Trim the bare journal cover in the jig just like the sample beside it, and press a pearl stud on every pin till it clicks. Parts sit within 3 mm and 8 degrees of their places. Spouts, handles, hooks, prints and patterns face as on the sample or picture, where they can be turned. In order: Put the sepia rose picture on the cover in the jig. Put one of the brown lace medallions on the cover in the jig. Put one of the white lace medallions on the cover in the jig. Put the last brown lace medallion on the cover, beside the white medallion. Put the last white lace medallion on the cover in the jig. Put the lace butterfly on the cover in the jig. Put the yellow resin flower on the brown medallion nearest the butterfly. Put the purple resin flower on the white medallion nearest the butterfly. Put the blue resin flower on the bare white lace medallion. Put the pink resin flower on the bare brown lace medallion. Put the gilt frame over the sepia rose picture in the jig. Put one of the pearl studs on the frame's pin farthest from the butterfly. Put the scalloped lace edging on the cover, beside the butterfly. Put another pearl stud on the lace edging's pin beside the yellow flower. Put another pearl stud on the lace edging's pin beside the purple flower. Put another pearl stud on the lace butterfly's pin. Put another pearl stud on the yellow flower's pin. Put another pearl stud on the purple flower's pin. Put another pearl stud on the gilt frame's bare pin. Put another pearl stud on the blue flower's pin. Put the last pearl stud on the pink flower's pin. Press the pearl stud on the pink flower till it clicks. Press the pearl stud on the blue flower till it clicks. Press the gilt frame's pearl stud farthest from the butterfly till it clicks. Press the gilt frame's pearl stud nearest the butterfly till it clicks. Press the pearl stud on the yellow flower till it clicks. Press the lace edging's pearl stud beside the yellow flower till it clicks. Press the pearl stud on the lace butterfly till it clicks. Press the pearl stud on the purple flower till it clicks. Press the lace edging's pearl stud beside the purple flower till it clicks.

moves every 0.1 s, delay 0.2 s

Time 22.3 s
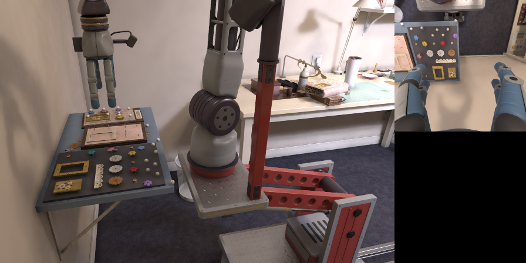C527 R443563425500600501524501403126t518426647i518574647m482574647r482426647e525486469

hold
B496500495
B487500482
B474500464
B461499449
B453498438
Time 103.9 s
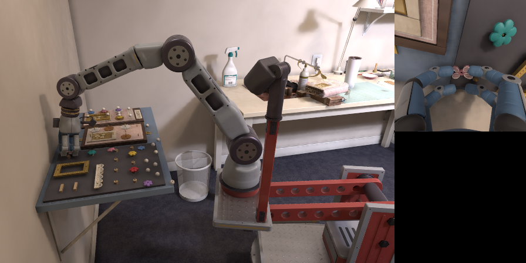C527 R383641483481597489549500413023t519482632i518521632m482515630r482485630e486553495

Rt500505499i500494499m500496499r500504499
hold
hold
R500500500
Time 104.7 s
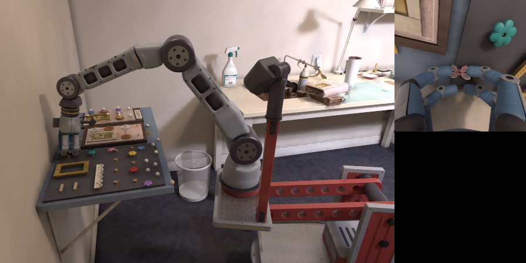C527 R383640483481598489549500413022t519479631i518518630m482513628r482487628e486553495

R514478514500503500500
R526487527500505500500
R534493535500507500500
R536498537500507500500
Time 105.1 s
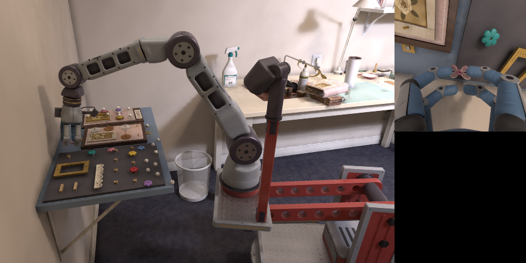C527 R387631487480597490546500411022t519480631i518518630m482513628r482487628e490550496

R537500539500507500500
R537500539500507500500
R537500539500507499500
R537500538501507499500
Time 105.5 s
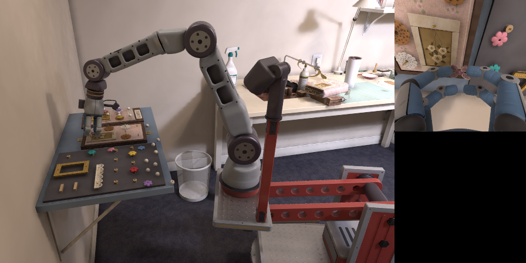C527 R403630502479597491537500407022t519480631i518518630m482513628r482487628e504543501

R535501536501506500500
R532502533500506500500
R524507526500505499500
R516511517501503499500
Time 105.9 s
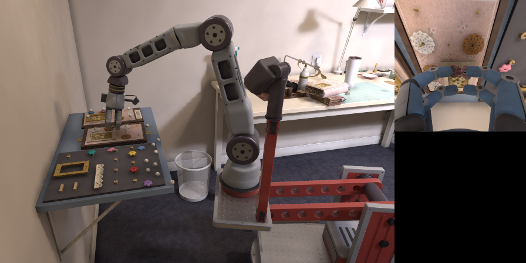C527 R418631518478597493528500404022t519480631i518518630m482513628r482487628e518538504

R508512508501502499500
R503508502
R500504500
hold
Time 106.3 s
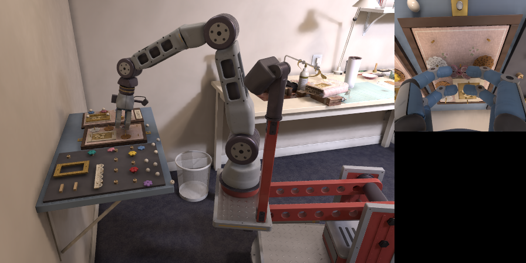C527 R424635524478597495524500403022t519480631i518518630m482513628r482487628e522537505

hold
R500500500
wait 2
R500501500500502500500
R499503499500506500500
R499505499500506500500
